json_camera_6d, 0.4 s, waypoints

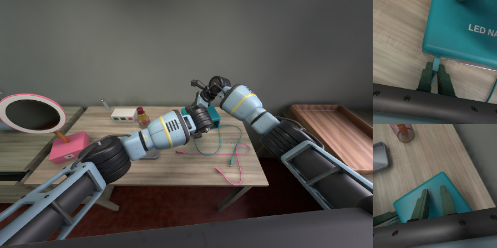R 17 -77 670, -59 42 69, 16 -77 61, 21. L 32 48 644, -11 30 95, 97 -17 16, 12. Base. Head -5 47. Camera 536, 0 -68 -73
{"right": {"position": [0.017, -0.077, 0.670], "rotation": [-0.787, -0.478, -0.391, 0.165, -0.773, 0.613], "gripper": 0.021}, "left": {"position": [0.032, 0.048, 0.644], "rotation": [-0.205, -0.939, 0.276, 0.973, -0.166, 0.161], "gripper": 0.012}, "base": [0.000, 0.000, 0.000], "head": [-0.088, 0.819]}

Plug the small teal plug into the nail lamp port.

{"right": {"position": [0.017, -0.077, 0.670], "rotation": [-0.788, -0.476, -0.390, 0.164, -0.773, 0.612], "gripper": 0.046}, "left": {"position": [0.032, 0.048, 0.643], "rotation": [-0.205, -0.939, 0.277, 0.973, -0.165, 0.161], "gripper": 0.026}, "base": [0.000, 0.000, 0.000], "head": [-0.088, 0.819]}
